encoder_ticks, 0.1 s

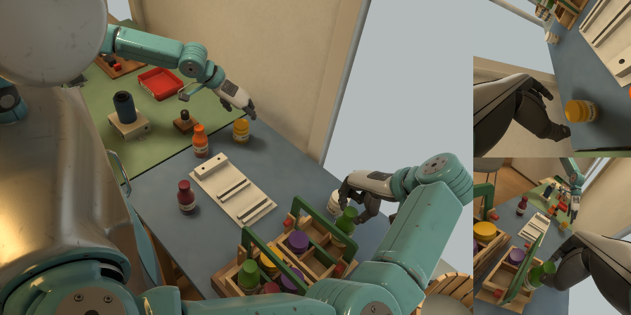R joints 69 19 -52 54 90 -89 -66, 539 -120 189, -13 -1 -99, -8 100 0, 12, tips 15 27 124, 15 64 125, 7 44 63. L joints 47 63 -62 98 61 -34 -28, 525 328 113, 35 24 -91, -56 83 0, 42, tips 15 -8 125, 15 -86 126, 7 -44 74. Torso joints 359. Base. Camera 125 -383 831, 32 58 -75, 89 -47 1
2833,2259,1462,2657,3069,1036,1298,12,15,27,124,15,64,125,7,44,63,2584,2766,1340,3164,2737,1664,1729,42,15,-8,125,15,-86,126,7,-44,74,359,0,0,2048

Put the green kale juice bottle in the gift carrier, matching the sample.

2813,2264,1460,2665,3064,1056,1297,0,18,52,115,19,41,116,7,44,63,2583,2766,1340,3165,2736,1664,1730,42,15,-8,125,15,-86,126,7,-44,75,359,0,0,2048
